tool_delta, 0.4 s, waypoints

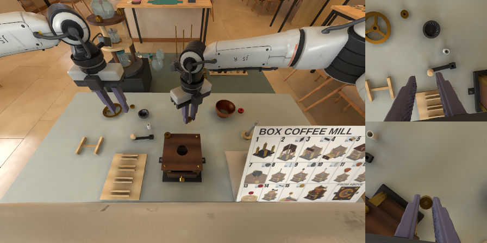R 27 427 322, 0 100 1, 86 0 51, 24. L -234 359 317, 0 100 0, 100 0 -1, 38. Base. Head 0 54. Camera 537, 0 81 58, 100 0 0

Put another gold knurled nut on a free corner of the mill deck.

R427484465501499449476 L500500500500500500500 B500500500
